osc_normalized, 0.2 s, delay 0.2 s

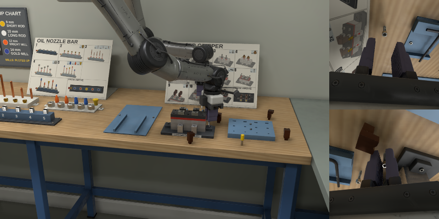R 440 25 35, 0 0 -100, 48 -87 0, 9. L 384 213 79, 0 0 -100, -1 -100 0, 30. Base. Camera 500 -1310 573, -17 92 -36, 98 18 0

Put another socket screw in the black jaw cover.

[-0.002, -0.003, 0.084, 0.000, 0.000, -0.007, 1.00, 0.000, 0.000, 0.000, 0.000, 0.000, 0.000, 0.37, 0.000, 0.000, 0.000]
